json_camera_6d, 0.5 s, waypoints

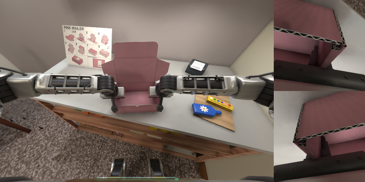R 114 32 548, -2 27 96, -100 2 -2, 12. L -119 40 544, -2 30 95, -100 3 -3, 9. Base. Head 0 49. Camera 457, 0 -66 -75
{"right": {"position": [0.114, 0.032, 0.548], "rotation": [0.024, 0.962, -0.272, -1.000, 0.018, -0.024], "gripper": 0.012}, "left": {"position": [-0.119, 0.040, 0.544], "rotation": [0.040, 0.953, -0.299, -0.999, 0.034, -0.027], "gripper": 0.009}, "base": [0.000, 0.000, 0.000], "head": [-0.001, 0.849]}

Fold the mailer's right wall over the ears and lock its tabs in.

{"right": {"position": [0.114, 0.028, 0.545], "rotation": [0.027, 0.960, -0.280, -1.000, 0.022, -0.019], "gripper": 0.006}, "left": {"position": [-0.121, 0.046, 0.551], "rotation": [0.032, 0.958, -0.284, -0.999, 0.027, -0.019], "gripper": 0.000}, "base": [0.000, 0.000, 0.000], "head": [-0.001, 0.849]}
